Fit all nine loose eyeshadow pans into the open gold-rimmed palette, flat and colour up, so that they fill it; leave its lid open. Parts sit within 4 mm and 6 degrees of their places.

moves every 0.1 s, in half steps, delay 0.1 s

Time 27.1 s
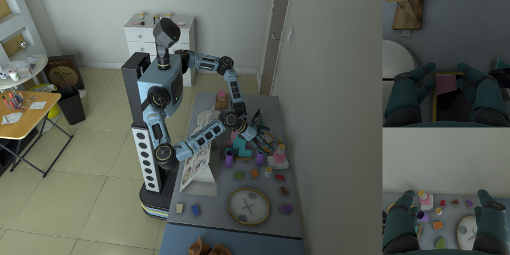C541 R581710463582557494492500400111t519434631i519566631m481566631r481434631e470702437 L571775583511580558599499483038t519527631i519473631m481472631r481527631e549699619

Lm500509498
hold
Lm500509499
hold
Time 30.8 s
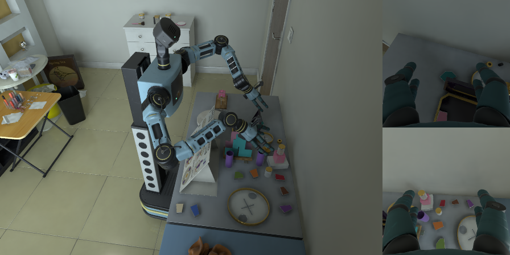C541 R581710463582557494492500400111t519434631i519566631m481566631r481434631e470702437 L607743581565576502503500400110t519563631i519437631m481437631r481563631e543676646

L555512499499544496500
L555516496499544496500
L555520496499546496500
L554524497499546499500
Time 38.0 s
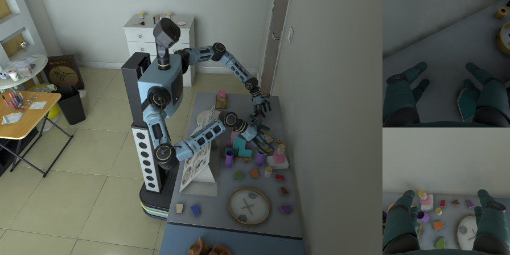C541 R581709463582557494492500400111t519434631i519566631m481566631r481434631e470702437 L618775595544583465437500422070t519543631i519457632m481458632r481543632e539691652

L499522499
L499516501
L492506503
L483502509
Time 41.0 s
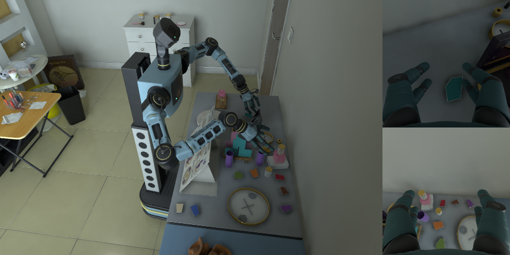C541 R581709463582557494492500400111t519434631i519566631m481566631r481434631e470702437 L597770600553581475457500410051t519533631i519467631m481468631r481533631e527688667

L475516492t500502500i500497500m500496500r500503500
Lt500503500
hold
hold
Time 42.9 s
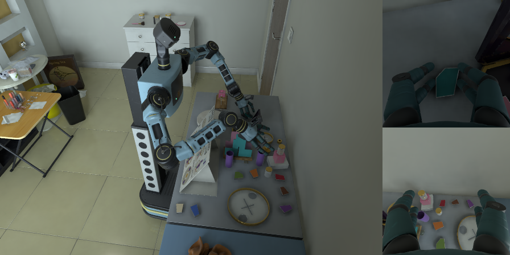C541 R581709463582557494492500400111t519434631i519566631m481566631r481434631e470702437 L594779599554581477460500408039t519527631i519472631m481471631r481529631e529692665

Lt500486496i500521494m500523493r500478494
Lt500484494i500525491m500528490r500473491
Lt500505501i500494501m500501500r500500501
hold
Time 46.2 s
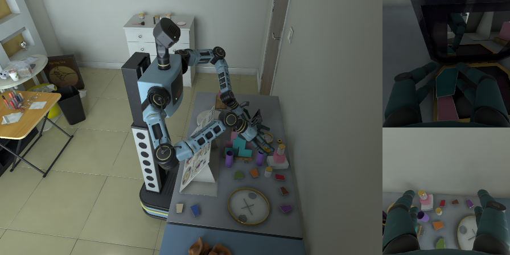C541 R581710463582557494492500400111t519434631i519566631m481566631r481434631e470702437 L584776577560579486478500402036t519526631i519474631m481473631r481527631e539697651

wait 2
Lm500507499
hold
L497498500r500492499
hold
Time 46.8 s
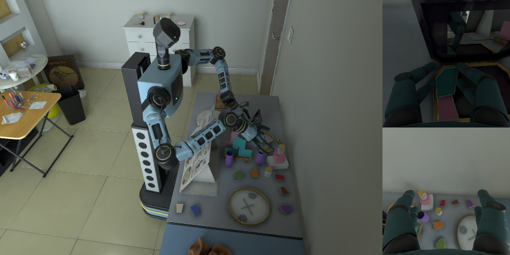C541 R581710463582557494492500400111t519434631i519566631m481566631r481434631e470702437 L584776577560579486478500402036t519526631i519474631m481473631r481527631e539697651

L499498499m500508499
Lr500492498
hold
L499498501
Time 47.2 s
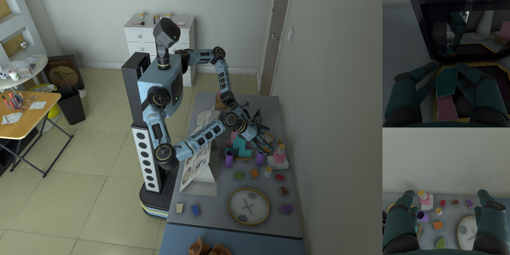C541 R581710463582557494492500400111t519434631i519566631m481566631r481434631e470702437 L584776577560579486478500402036t519526631i519474631m481473631r481527631e539697651

hold
Lt500506500i500494501m500503499r500498499
Lt500515500i500484501m500491500r500510500
Li500485500m500489499r500512499
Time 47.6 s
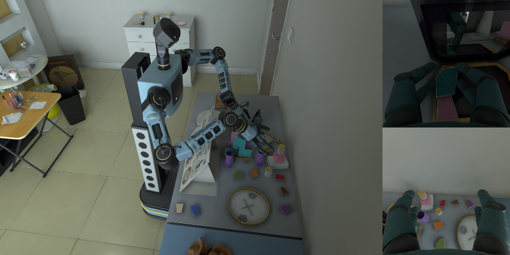C541 R581710463582557494492500400111t519434631i519566631m481566631r481434631e470702437 L584776577560579486478500402047t519532631i519469632m481471631r481529631e539697651

Lm500487499r500513499
Lm500491500r500509500
Lm500495500
hold
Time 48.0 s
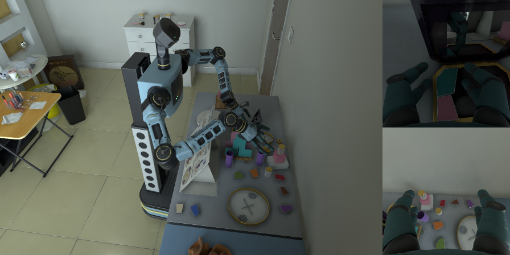C541 R581710463582557494492500400111t519434631i519566631m481566631r481434631e470702437 L584776577560579486478500402067t519541631i519458631m481459631r481541631e539697651

hold
L499496501
L497482500
L497462500
L497440500
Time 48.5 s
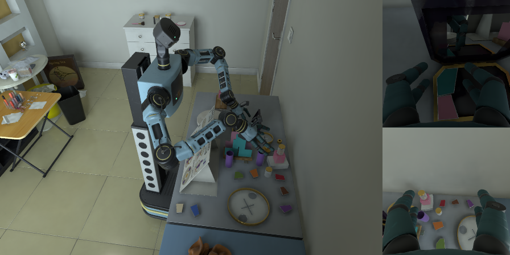C541 R581710463582557494492500400111t519434631i519566631m481566631r481434631e470702437 L584772577560579486478500402067t519541631i519458631m481459631r481542631e539696652

L499424501
L499408501
L500394500
L500386500e492452520
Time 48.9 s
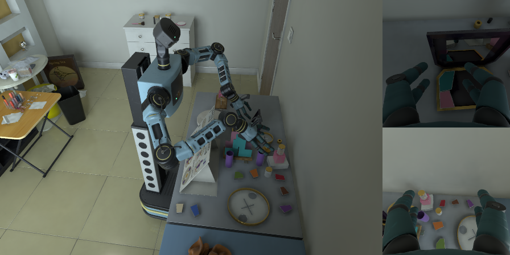C541 R581710463582557494492500400111t519434631i519566631m481566631r481434631e470702437 L584755577560579486478500403067t519541631i519458631m481459631r481542631e537689656

L499384501e492452517
L496386504e492454514
L493390504
L493400504
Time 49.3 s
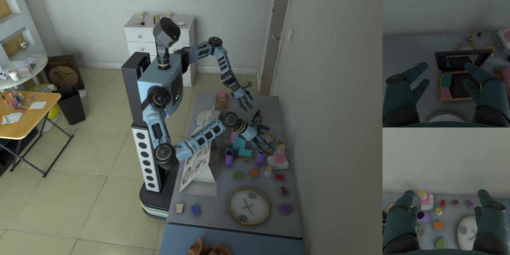C541 R581709463582557494492500400111t519434631i519566631m481566631r481434631e470701437 L584737578560579486478500403067t519541631i519458631m481459631r481542631e535681659

L494414503
L500438500
L506462497
L506482497
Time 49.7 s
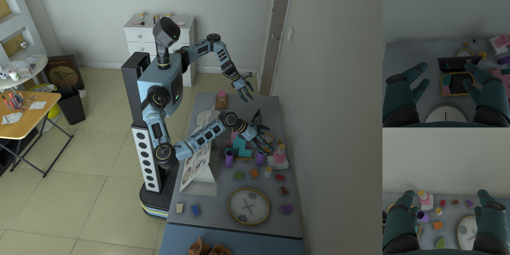C541 R581710463582557494492500400111t519434631i519566631m481566631r481434631e470701437 L584724577560579486478500403067t519541631i519458631m481459631r481542631e534677660

hold
L499498499
hold
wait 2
R497490500 L499490501e500490500
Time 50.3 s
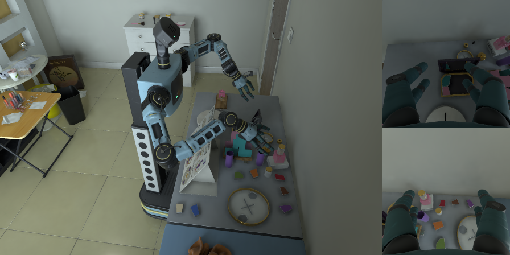C541 R581709463582557494492500400111t519434631i519566631m481566631r481434631e470701437 L584723577560579486478500402067t519541631i519458631m481459631r481542631e534677659

R499476501e504482501 L499476501e500472500
R499456501e504464501 L499456501e500456500
R499442501e504452501 L496442501e500446500
R497434500e506446500 L496436501e500444500
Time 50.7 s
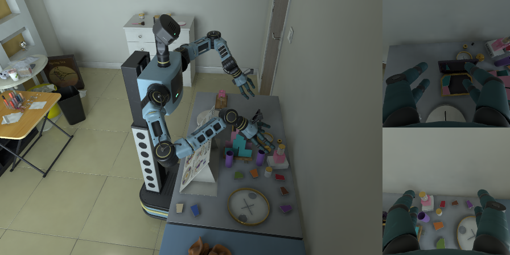C541 R581703463582557494492500400111t519434631i519566631m481566631r481434631e470696437 L584717577560579486478500402067t519541631i519458631m481459631r481542631e534670659

R497440500e504450501 L497442500e501450499
R497448500e503452500 L499448501e501452499
R499454501e501454501 L500454500e501454499
R499452501e501452501 L499452501e501452499
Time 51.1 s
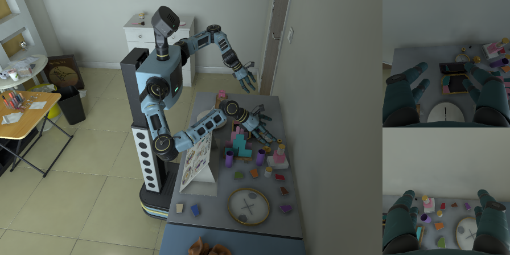C541 R581693463582557494492500400111t519434631i519566631m481566631r481434631e470687437 L584707577560579486478500402067t519541631i519458631m481459631r481542631e534661659

R499454501e501452501 L497454500e501450499
R496466501e499460501 L497466500e501458499
Re499478501
hold
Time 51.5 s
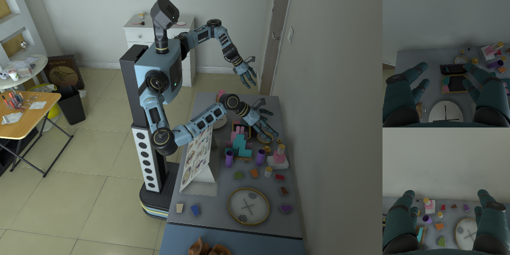C541 R581687463582557493492500400111t519434631i519566631m481566631r481434631e470679437 L584701577560579486478500402067t519541631i519458631m481459631r481542631e534653659

hold
hold
L497498503
hold
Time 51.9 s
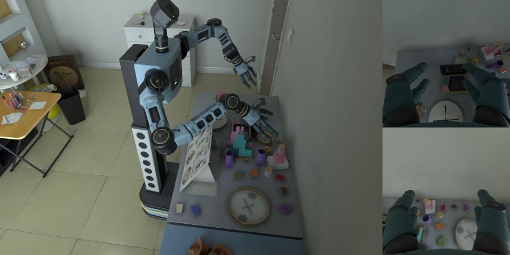C541 R581687463582557494492500400111t519434631i519566631m481566631r481434631e470679437 L584701577560579486478500402067t519541631i519458631m481459631r481542631e534653659

B500499499
R499498501 B499493494
B499483487
B498472480
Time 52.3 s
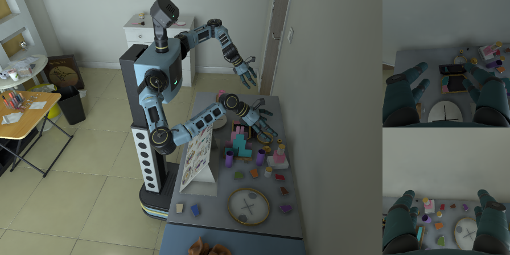C541 R579686459582557492490500400111t519434631i519566631m481566631r481434631e466679434 L584701573559579485476499403067t519541631i519458631m481459631r481542631e535653655

B497462473
B496454466
B496448461
B495444458
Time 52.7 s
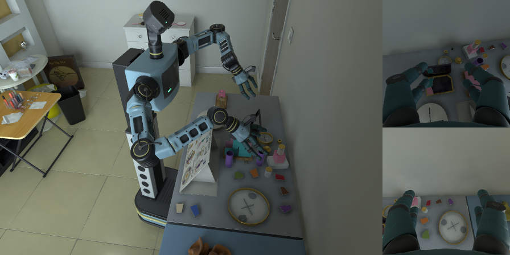C541 R561687427580557484480500402111t519434631i519566631m481566631r481434631e447679415 L577701540558579479467500406067t519541631i519458631m481459631r481542631e537653628

B495440455
B494438454
B494438454
B494440455
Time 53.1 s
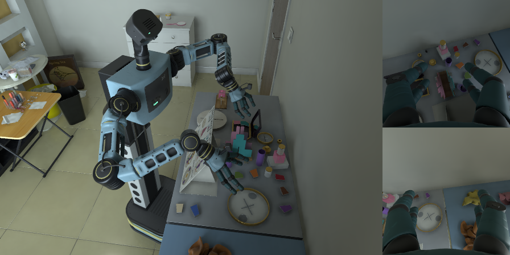C541 R532687389577557473467500406111t519434631i519566631m481566631r481434631e417679392 L563701498554579472454500411067t519541631i519458631m481459631r481542631e535653591

B495444457
B496449461
B496455467
B497463473
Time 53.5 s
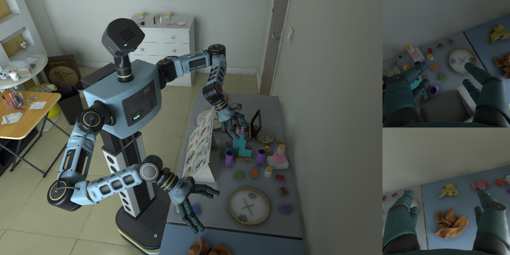C541 R502687358574557464456501410111t519434631i519566631m481566631r481434631e389679376 L546701464551579466444500417067t519541631i519458631m481459631r481542631e530653559

B498473480
B499483487
B499492494
hold
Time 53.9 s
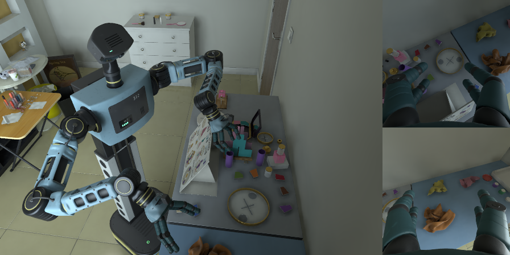C541 R490687349572557461452501412111t519434631i519566631m481566631r481434631e378679371 L539701452549579463440500420067t519541631i519458631m481459631r481542631e527654548

hold
hold
hold
hold
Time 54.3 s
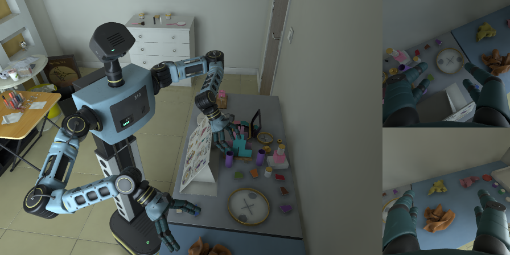C541 R491687350572557461452500412111t519434631i519566631m481566631r481434631e378679371 L539701453549579463440500420067t519541631i519458631m481459631r481542631e527653548

hold
hold
hold
L480498494500498500500
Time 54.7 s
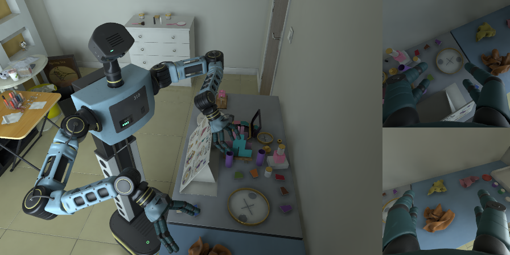C541 R490687349572557461452500412111t519434631i519566631m481566631r481434631e378679371 L539701452549579463440500420067t519541631i519458631m481459631r481542631e527653548

L459498482500496500500
L435504469501492501500
L418514461501488501500
L402522453501482504500
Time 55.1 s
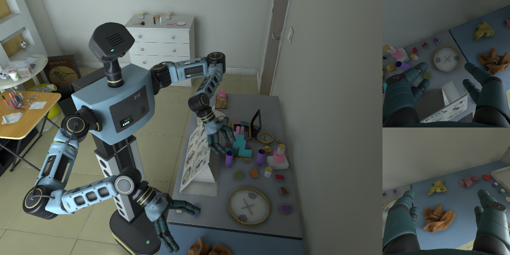C541 R490687349572557461452500412111t519434631i519566631m481566631r481434631e378679371 L527702447551580467445500416067t519541631i519458631m481459631r481542631e529653537

L392526449501480504500
L387524446503478506500e487502349
L384526446503476506500e474504350
L390538449501474504500
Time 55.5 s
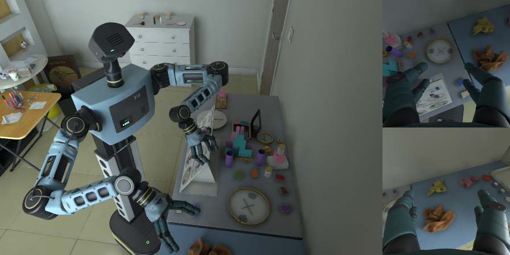C541 R490687349572557461452500412111t519434631i519566631m481566631r481434631e378679371 L510706438552581475456500410067t519541631i519458631m481459631r481542631e528653511

L400558453501474504500
L419582462500474506500
L438602472501474507500
L453616482501474507500
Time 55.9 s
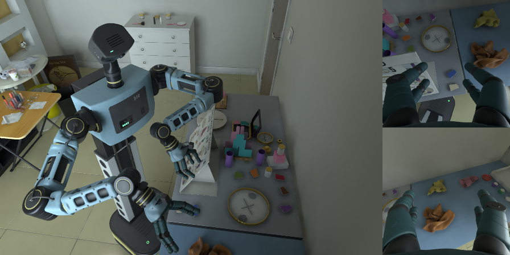C541 R490687349572557461452500412111t519434631i519566631m481566631r481434631e378680371 L494720430554583485472501404067t519541631i519458631m481459631r481542631e519661491

L463622486500476506500
L470624490500476506500
L475626492499478507500
L476626493499478507500
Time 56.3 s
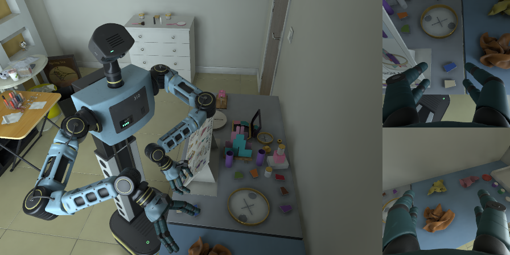C541 R490687349572557461452500412111t519434631i519566631m481566631r481434631e378680371 L488743427552585495488501401067t519541631i519458631m481459631r481542631e511674482

L477624494497480506500
L480614494499484504500
L483602494499488504500
L487582496
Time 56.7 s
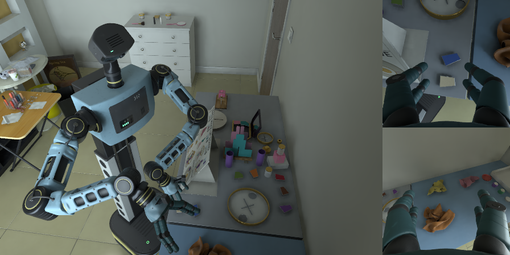C541 R490687349572557461452500412111t519434631i519566631m481566631r481434631e378680371 L483766425550586501500501400067t519541631i519458631m481459631r481542631e502686479

L490564499499496501500
L494538500
hold
hold
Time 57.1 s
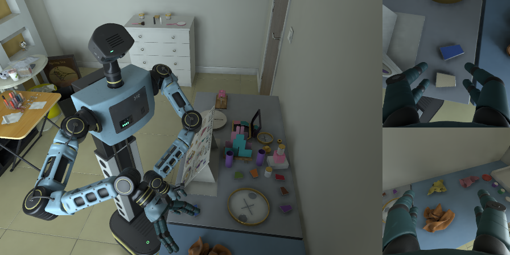C541 R490687349572557461452500412111t519434631i519566631m481566631r481434631e378680371 L482772425550586501502501400067t519541631i519458631m481459631r481542631e497691478

hold
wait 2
L501498504
hold
hold
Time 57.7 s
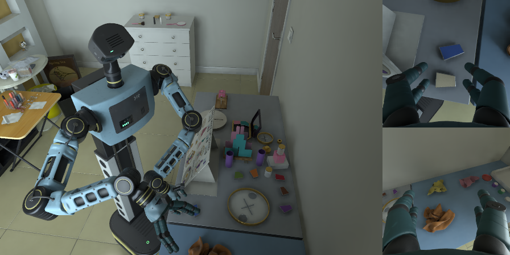C541 R490687349572557461452500412111t519434631i519566631m481566631r481434631e378680371 L483772425550587501501500400067t519541631i519458631m481459631r481542631e498691478

hold
L501520504t500494500i500506500m500506500r500494500
L501538504500502500500t500497500i500505500m500505500r500495500
L501542504t500485498i500523497m500523497r500477497
L499532504t500495500i500505500m500505500r500495500
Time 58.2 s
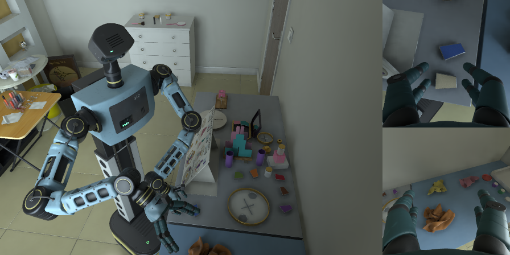C541 R490687349572557461452500412111t519434631i519566631m481566631r481434631e378680371 L483777425550587501501501400059t519537631i519463631m481463631r481537631e496693479

L500516503t500495500i500504500m500504500r500496500
hold
hold
Lr500498500
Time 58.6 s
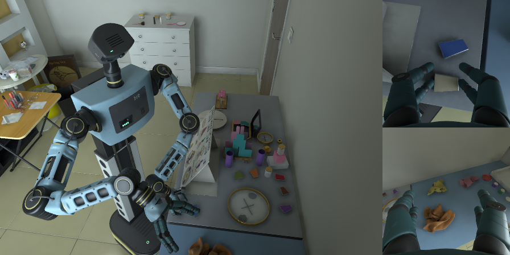C541 R490687349572557461452500412111t519434631i519566631m481566631r481434631e378680371 L483779425550587500501500400044t519530631i519470631m481468631r481532631e495694479

L500500503
Lm500503500r500497500
L500498503
hold
Lm500504500
Lr500496500
hold
L500496503m500504500
L506486500499498499500
L514470497499494499500
L525450494500490500500r500495500
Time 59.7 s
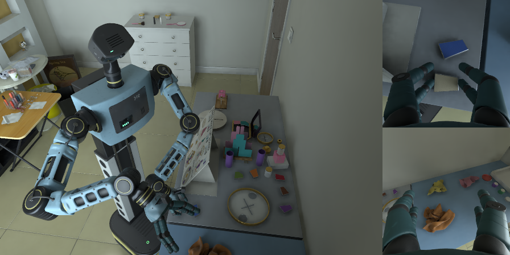C541 R490687349572557461452500412111t519434631i519566631m481566631r481434631e378680371 L484777425550586501502500400044t519530631i519470631m481469632r481531631e496693479

L534434491500488500500m500505499
L544416490500484500500
L549402487500482500500
L554392486500478500500
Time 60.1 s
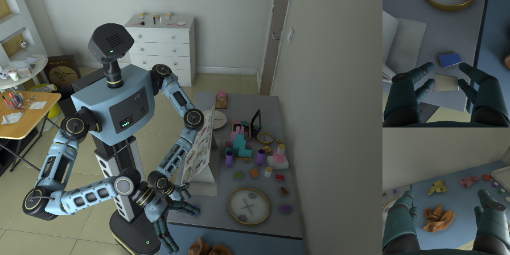C541 R490687349572557461452500412111t519434631i519566631m481566631r481434631e378680371 L491763423550587505511500401044t519530631i519470631m481469631r481531632e502686479

L555390484500476500500m500505499r500494499
L557388486500472500500
L561388487500472500500
L565388494500470500500r500494498
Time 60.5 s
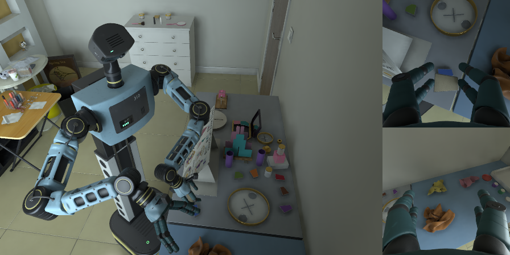C541 R490687349572557461452500412111t519434631i519566631m481566631r481434631e378680371 L500745420548587512525500403044t519530631i519470631m481469631r481531632e508676480

L569392504501470499500
L576400517501470499500m500506499r500494498e524428510
L581408530501470499500e528416520
Re503498500 L585418545499468499500r500494499e534416531
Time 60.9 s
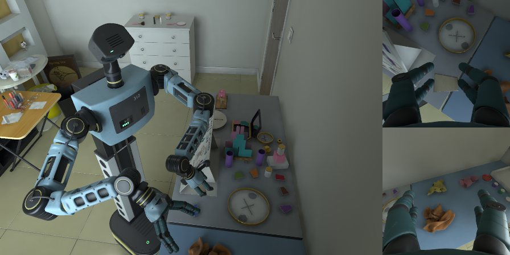C541 R490687349572557461452500412111t519434631i519566631m481566631r481434631e378679371 L515725422545587522544500410044t519530631i519470631m481469631r481531631e513664482

L589432558499468499500e537436545
L591448573500468500500m500507499e537442554
L589462583501468501500e537460559
L586476592501466501500r500493499e537476568
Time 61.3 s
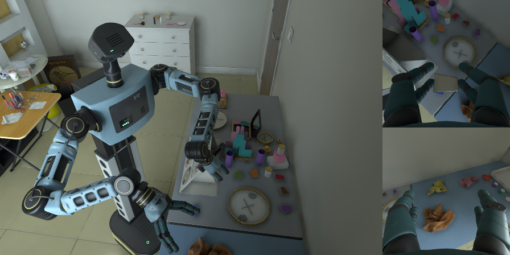C541 R490687349572557461452500412111t519434631i519566631m481566631r481434631e378679371 L531714434539587530562500421044t519530631i519470631m481469631r481531631e520653492

L585488596501466499500
L581498600501466499500
L578502603501468499500m500508498
L575504606500468500500
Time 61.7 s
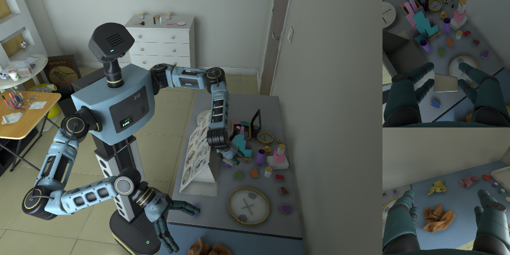C541 R490687349572557461452500412111t519434631i519566631m481566631r481434631e378679371 L544713449533587537575500434044t519530631i519470631m481469631r481530631e526652506

L572506606500468500500
L571506607500468500500
L569506609501470499500r500493500
L565506610501470499500
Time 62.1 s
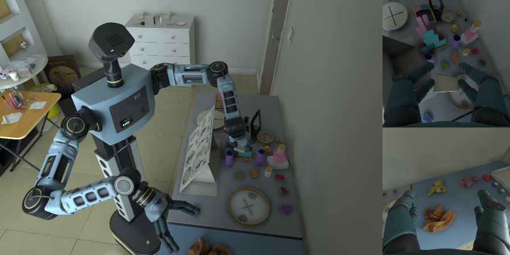C541 R490687349572557461452500412111t519434631i519566631m481566631r481434631e378679371 L558714469524587543587500451044t519530631i519470631m481469631r481531631e529653521

L562508610501472499500r500492500
L561508612501472499500
L558508614500472500500
L555510614500474500500m500508499r500491498
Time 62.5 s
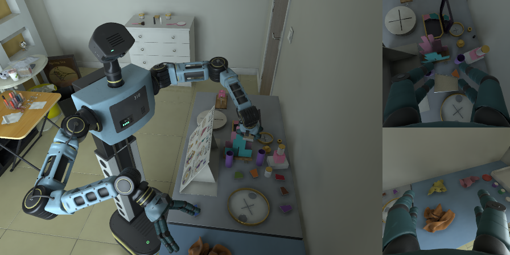C541 R490687349572557461452500412111t519434631i519566631m481566631r481434631e378679371 L571716491515587547595500469044t519530631i519470631m481470631r481531632e530654534

L554510616500476500500
L551512616501478499500e492504548
L550512617501478499500m500508499e492504542
L544518617501482499500e490506541
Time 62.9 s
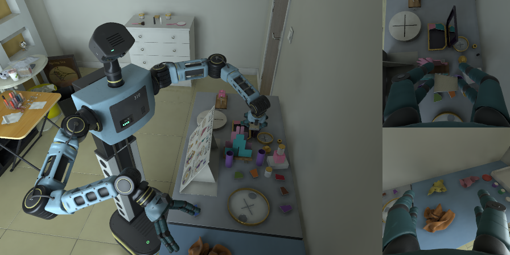C541 R490687349572557461452500412111t519434631i519566631m481566631r481434631e378679371 L579718510509587548598500482044t519530631i519470631m481469631r481530632e528655544

L538524617501488499500
L530534617501494499500m500509499r500492498
L523544613
L510558609
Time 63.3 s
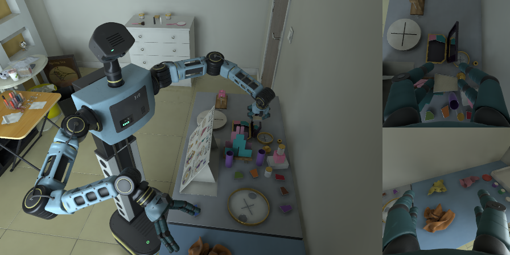C541 R490687349572557461452500412111t519434631i519566631m481566631r481434631e378679371 L587725534505587549599500490044t519530631i519470631m481469631r481530631e525658553

L500568602
L485580592m500509499
L473588581r500491498
L460596568
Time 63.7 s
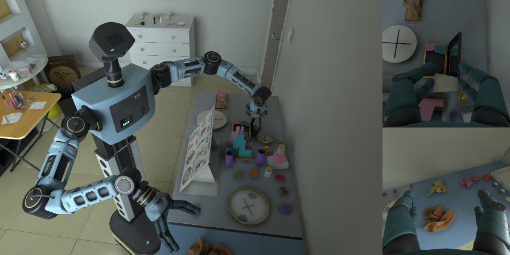C541 R490687349572557461452500412111t519434631i519566631m481566631r481434631e378679371 L586737549505587550599500490044t519530631i519470631m481469631r481530631e522662560

L452600557
L446602551m500510498
L446598548
L449592542
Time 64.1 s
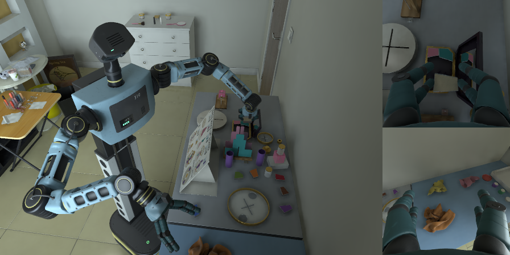C541 R490687349572557461452500412111t519434631i519566631m481566631r481434631e378679371 L578756560505586550599500489044t519530631i519470631m481469631r481530631e519666564

L455580537
L462566530m500510498
L470550524
L480530514
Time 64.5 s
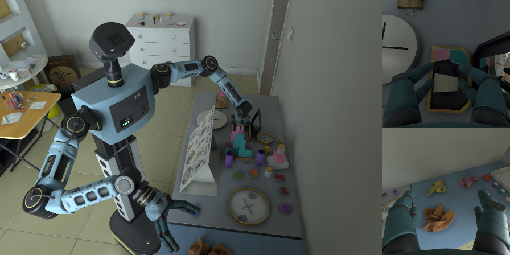C541 R491687349572557461452500412111t519434631i519566631m481566631r481434631e378679371 L571770567505586550599500489044t519530631i519470631m481469631r481530631e518669564

hold
Lm500510498
hold
hold
hold
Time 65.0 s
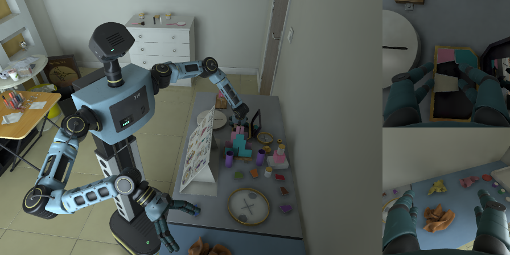C541 R491687349572557461452500412111t519434631i519566631m481566631r481434631e378679371 L569773568505587550599500489044t519530631i519470631m481470631r481531631e518670564

hold
L497498497
Lr500490498
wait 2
Lm500511497
hold
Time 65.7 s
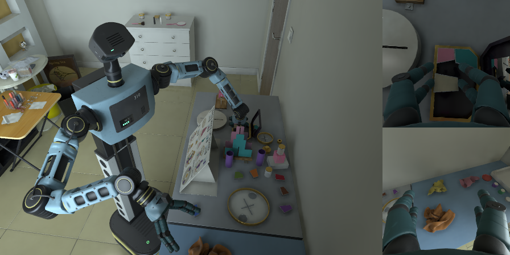C541 R490687349572557461452500412111t519434631i519566631m481566631r481434631e378679371 L569773568505587550599500489044t519530631i519470631m481470631r481531631e518670564

hold
L497502500r500490499
L497508500501498501500m500510498
L497516500
